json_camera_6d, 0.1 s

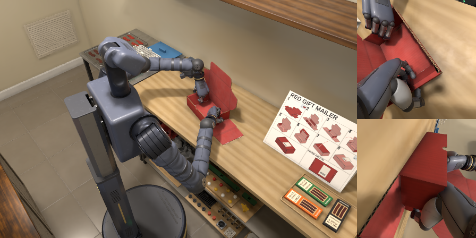R 246 -11 1626, 80 6 60, -44 -63 64, 0, tips 18 37 107, 19 50 109, 6 46 62, -10 43 56, -22 42 51. L 113 -128 1753, -13 42 90, -44 -84 32, 15, tips 17 -26 106, 17 -68 106, 6 -44 71, -10 -40 63, -21 -39 57. Base. Camera 1975, -5 -71 -70
{"right": {"position": [0.246, -0.011, 1.626], "rotation": [-0.421, 0.773, 0.474, -0.435, -0.631, 0.642], "gripper": 0.000, "thumb": [0.018, 0.037, 0.107], "index": [0.019, 0.050, 0.109], "middle": [0.006, 0.046, 0.062], "ring": [-0.010, 0.043, 0.056], "little": [-0.022, 0.042, 0.051]}, "left": {"position": [0.113, -0.128, 1.753], "rotation": [-0.887, 0.354, -0.297, -0.442, -0.837, 0.323], "gripper": 0.015, "thumb": [0.017, -0.026, 0.106], "index": [0.017, -0.068, 0.106], "middle": [0.006, -0.044, 0.071], "ring": [-0.010, -0.040, 0.063], "little": [-0.021, -0.039, 0.057]}, "base": [0.000, 0.000, 0.000]}

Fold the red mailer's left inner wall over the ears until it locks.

{"right": {"position": [0.247, -0.009, 1.627], "rotation": [-0.401, 0.775, 0.489, -0.440, -0.631, 0.639], "gripper": 0.000, "thumb": [0.020, 0.060, 0.089], "index": [0.024, 0.031, 0.092], "middle": [0.006, 0.046, 0.063], "ring": [-0.010, 0.043, 0.056], "little": [-0.021, 0.042, 0.051]}, "left": {"position": [0.114, -0.130, 1.756], "rotation": [-0.887, 0.353, -0.298, -0.447, -0.820, 0.359], "gripper": 0.000, "thumb": [0.018, -0.031, 0.105], "index": [0.018, -0.063, 0.105], "middle": [0.006, -0.044, 0.071], "ring": [-0.010, -0.040, 0.063], "little": [-0.021, -0.040, 0.057]}, "base": [0.000, 0.000, 0.000]}
